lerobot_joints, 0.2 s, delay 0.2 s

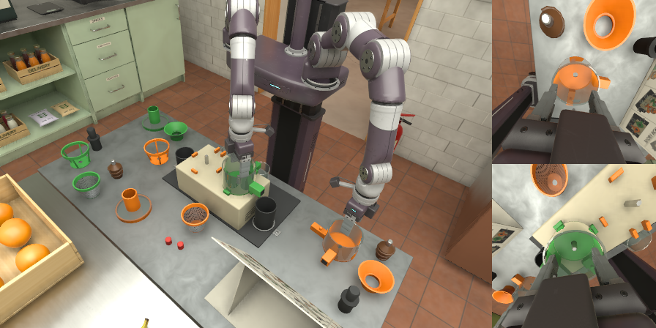R joints -44 54 18 66 0 42 68, 417 156 209, -1 -1 -100, -41 -91 1, 66. L joints 54 50 29 82 0 19 34, 300 520 131, 0 0 -100, 100 -2 0, 62. Torso joints 860. Base. Camera 964 642 903, -56 -47 -68, -67 74 4
{"right_j1.pos": -43.9, "right_j2.pos": 53.9, "right_j3.pos": 18.4, "right_j4.pos": 65.9, "right_j5.pos": 0.0, "right_j6.pos": 42.3, "right_j7.pos": 68.4, "right_grip.pos": 71, "left_j1.pos": 54.2, "left_j2.pos": 50.1, "left_j3.pos": 29.1, "left_j4.pos": 81.7, "left_j5.pos": 0.4, "left_j6.pos": 18.7, "left_j7.pos": 34.2, "left_grip.pos": 66, "t1.pos": 859.7, "forward.pos": 0.0, "left.pos": 0.0, "turn_left.pos": 0.0}

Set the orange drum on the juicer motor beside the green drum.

{"right_j1.pos": -43.9, "right_j2.pos": 53.9, "right_j3.pos": 18.4, "right_j4.pos": 65.9, "right_j5.pos": 0.0, "right_j6.pos": 42.3, "right_j7.pos": 68.4, "right_grip.pos": 71, "left_j1.pos": 53.9, "left_j2.pos": 52.4, "left_j3.pos": 29.2, "left_j4.pos": 80.1, "left_j5.pos": 0.4, "left_j6.pos": 18.0, "left_j7.pos": 34.5, "left_grip.pos": 66, "t1.pos": 859.7, "forward.pos": -0.1, "left.pos": 0.1, "turn_left.pos": 0.0}
